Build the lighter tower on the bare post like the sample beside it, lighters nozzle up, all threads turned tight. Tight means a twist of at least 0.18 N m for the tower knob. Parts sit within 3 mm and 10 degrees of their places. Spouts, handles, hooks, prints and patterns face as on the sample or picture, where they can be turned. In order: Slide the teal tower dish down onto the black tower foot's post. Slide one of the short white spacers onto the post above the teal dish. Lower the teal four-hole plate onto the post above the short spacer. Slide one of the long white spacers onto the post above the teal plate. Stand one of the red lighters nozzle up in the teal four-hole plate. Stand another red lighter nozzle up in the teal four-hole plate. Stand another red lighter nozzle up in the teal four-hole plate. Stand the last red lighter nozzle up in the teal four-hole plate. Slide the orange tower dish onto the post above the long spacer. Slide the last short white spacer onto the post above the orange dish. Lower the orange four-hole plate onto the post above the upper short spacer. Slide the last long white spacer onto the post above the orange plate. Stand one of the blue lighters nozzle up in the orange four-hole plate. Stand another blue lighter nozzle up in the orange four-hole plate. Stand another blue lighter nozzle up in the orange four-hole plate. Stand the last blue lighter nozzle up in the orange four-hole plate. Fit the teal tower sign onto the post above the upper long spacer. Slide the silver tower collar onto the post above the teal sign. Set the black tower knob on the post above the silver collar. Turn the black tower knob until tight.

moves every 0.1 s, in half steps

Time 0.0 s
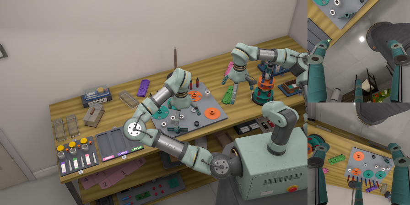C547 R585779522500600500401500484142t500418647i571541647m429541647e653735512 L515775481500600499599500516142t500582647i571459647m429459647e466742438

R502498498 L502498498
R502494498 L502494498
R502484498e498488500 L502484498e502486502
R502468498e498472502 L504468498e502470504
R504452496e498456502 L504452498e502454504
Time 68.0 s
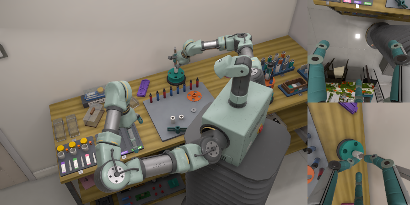C547 R516815624468583545532466588034t500489647i520511647m465521646e604754584 L459741432501600500558500581142t500582647i571459647m429459647e456708367

R525502486497496492500t500490500i498499500m515491501
R552508474489494483500m517490500e522484500
R583516460484492473500
R598522451480490466500
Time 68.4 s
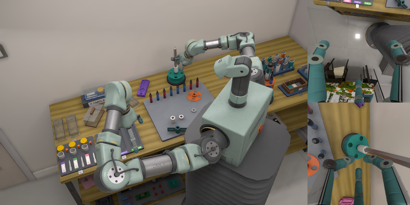C547 R524817620474588539527468591028t500479647i518511647m479512647e608751584 L459741432501600500558500581142t500582647i571459647m429459647e456708367

R604530445477488464500
R600532447477488464500
R583530456478490470500
R562522468484492477500
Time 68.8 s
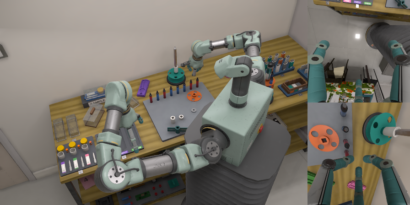C547 R542823611491596526514476596026t500479647i518510647m481511646e615750583 L460741432501600500558500581142t500582647i571459647m429459647e456708367

R535512483
hold
hold
hold
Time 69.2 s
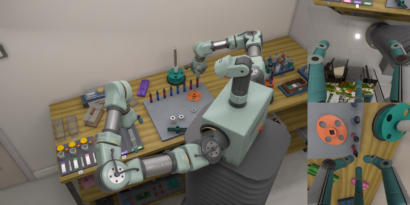C547 R547825609496598522511479597026t500479647i518510647m481511646e616750583 L459741432501600500558500581142t500582647i571459647m429459647e456708367

R500520498
R500544498
R502560496
R500558498500500500500
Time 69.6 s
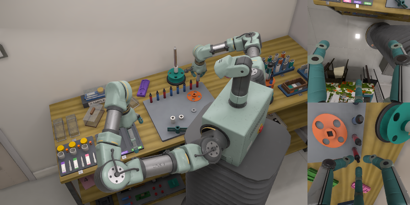C547 R547833609497598521511479597026t500479647i518510647m481511646e615752583 L459741432501600500558500581142t500582647i571459647m429459647e456708367

R500548498
R500534498
R502518498
hold
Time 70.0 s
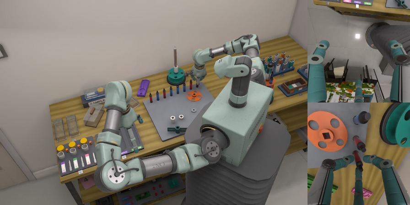C547 R547839609497598521511479597026t500479647i518510647m481511646e613755583 L459741432501600500558500581142t500582647i571459647m429459647e456708367

hold
hold
Rt500504500i496497500m503498500
Rt500505500i495497500m504498500
Rt500505500i495497500m504498500
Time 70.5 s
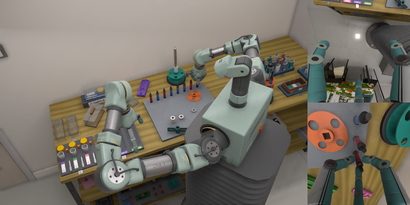C547 R547839609496598521511479597019t500482647i515508647m484509647e613755583 L459741432501600500558500581142t500582647i571459647m429459647e456708367

Rt500504500m504498500
Rt500503499i495497498m503498499
Rt500508496i489494494m510494495
Rt500512494i484491491m514492492
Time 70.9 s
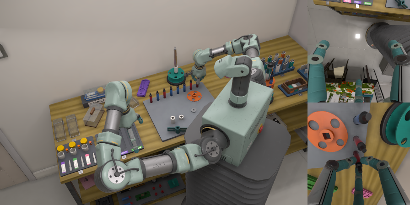C547 R547839609496598521511479597012t500486646i511506646m487507646e613755583 L459741432501600500558500581142t500582647i571459647m429459647e456708367

Rt500510495i487493493m513493493
Rt500509496
Ri489494494m512493494
R500494498t500508496m511494494
R500480498
R500464498i490494494m510494494
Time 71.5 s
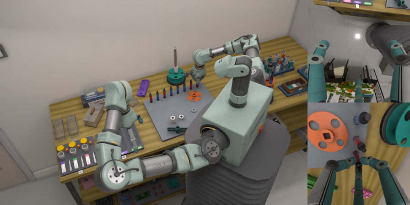C547 R547838609497598521511479597011t500486646i511506646m487507646e613755583 L459741432501600500558500581142t500582647i571459647m429459647e456708367

R502444500
R502430500t500507497i490495495m510494495
R496416502498500500500
R484414505496498498500
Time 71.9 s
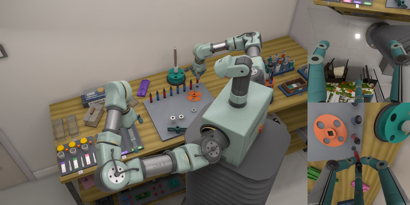C547 R547827609496598521511479597011t500486646i511506646m487507646e616751583 L460741432501600500558500581142t500582647i571459647m429459647e456708367

R455436519496498498500e451478512
R421466532496498498500
R397488545496498500500i491495495m509495495
R384496550496496500500t500507497
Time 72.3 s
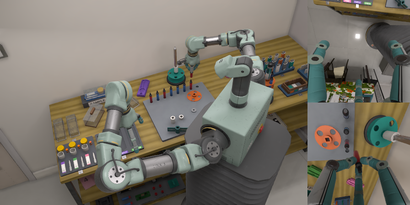C547 R535819614497598518509482598011t500486646i511506646m487507646e603749585 L460741432501600500558500581142t500582647i571459647m429459647e456708367

R384498550496496500500i492496496
R395500544496496500500m508495496
R426510531
R457522517t500506497
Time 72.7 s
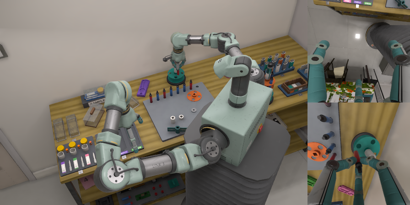C547 R515820622497599515507485599011t500486646i511506646m487507646e581751584 L459742432501600500558500581142t500582647i571459647m429459647e456708367

R485522507
hold
R502500500i493496496m507496496
hold
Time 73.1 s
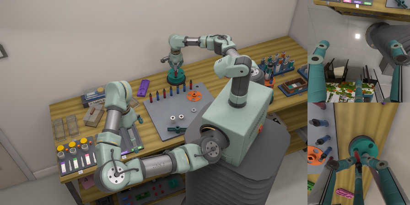C547 R513823624497599515507485599011t500486646i511506646m487507646e577753583 L460741432501600500558500581142t500582647i571459647m429459647e456708366

hold
R500506498t500507497i492496496m509495496
R500514500i491495495m509494495
R500520500498500498500
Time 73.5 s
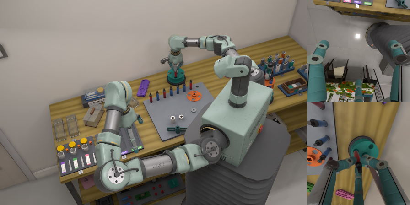C547 R512825624497599515507485599011t500486646i511506646m487507646e577754583 L459741432501600500558500581142t500582647i571459647m429459647e456708367

R500520500
R500524498i491496495m509495495
R502528498
R502534496
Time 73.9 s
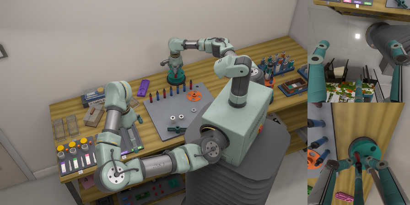C547 R512830624498599515507486599011t500486646i511506646m487507646e575757582 L459741432501600500558500581142t500582647i571459647m429459647e456708367

R502536496
R502532496
R502524498
R502510498
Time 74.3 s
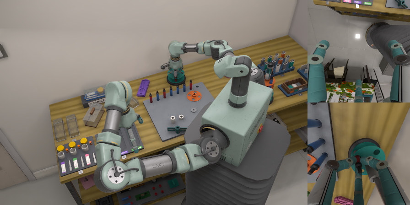C547 R512836624498599515507486599011t500486646i511506646m487507646e573760581 L459741432501600500558500581142t500582647i571459647m429459647e456708367

R502502498
hold
hold
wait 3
R502500498
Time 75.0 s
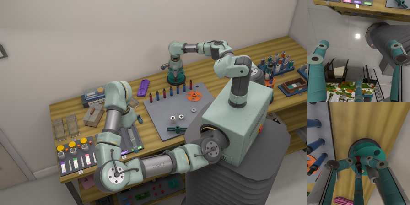C547 R512836624498599515507486599011t500486646i511506646m487507646e573760581 L459741432501600500558500581142t500582647i571459647m429459647e456708367

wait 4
Rt500504498i495497498m505497498
Rt500501500i499500500m501500500
Rt500499500i501501500m499501500
Rt500497500i502501500m498501500
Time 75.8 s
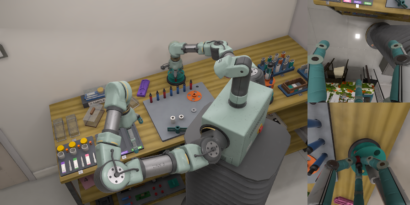C547 R512836624498599515507486599014t500485646i512507646m486508646e573760581 L459741432501600500558500581142t500582647i571459647m429459647e456708367

Rt500496500i503502500m497501500
Rt500493500i507504500m494503500
R502496498m496502500
hold
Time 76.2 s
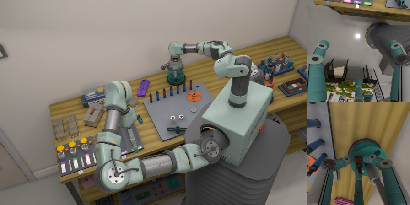C547 R512837624498599515507486599026t500478646i518510646m481511646e573761581 L459741432501600500558500581142t500582647i571459647m429459647e456708367

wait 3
R502496498
R502484498
R502462498m499501500
R502444498
